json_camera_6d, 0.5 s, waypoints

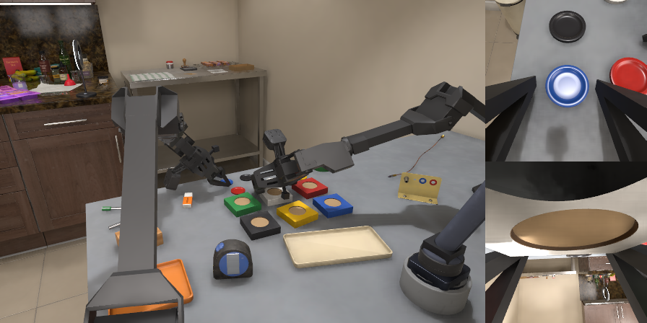R 65 63 908, -34 31 89, -89 19 -41, 66. L -56 53 942, 59 58 56, 41 38 -83, 54. Camera 439, -2 -92 -40
{"right": {"position": [0.065, 0.063, 0.908], "rotation": [0.297, 0.932, -0.207, -0.893, 0.195, -0.406], "gripper": 0.066}, "left": {"position": [-0.056, 0.053, 0.942], "rotation": [0.691, -0.723, 0.011, 0.413, 0.382, -0.827], "gripper": 0.054}}

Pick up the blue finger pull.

{"right": {"position": [0.070, 0.064, 0.905], "rotation": [0.261, 0.956, -0.137, -0.900, 0.189, -0.393], "gripper": 0.063}, "left": {"position": [-0.056, 0.054, 0.942], "rotation": [0.689, -0.724, 0.015, 0.415, 0.378, -0.827], "gripper": 0.036}}
